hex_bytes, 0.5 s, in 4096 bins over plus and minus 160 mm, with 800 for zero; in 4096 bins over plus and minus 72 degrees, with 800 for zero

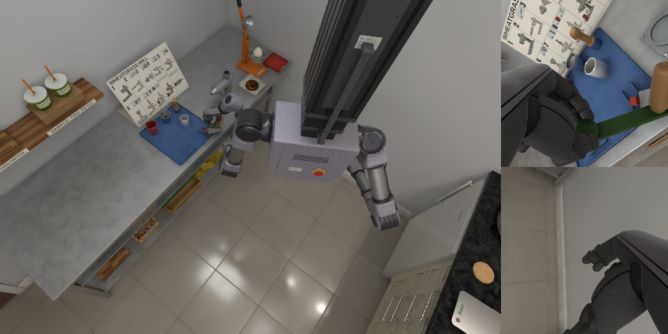R 682 1420 747, 34 92 -18, -16 25 96, 96, tips 15 -12 123, 26 105 124, 5 106 125, -16 106 122, -40 102 103. L -119 1313 942, -18 92 -35, 82 -5 -56, 16, tips 15 -33 124, 22 -64 125, 5 -64 125, -12 -42 56, -28 -40 51. Base. Camera 1475, 6 88 46, 100 -7 0

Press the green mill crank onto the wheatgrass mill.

8008008008008008000008008008008008008008008008008008008008008008008057FE8037F7805804FBD8028038168008008008008127F87FE7EE7FA7FC7F17F0E1539D774
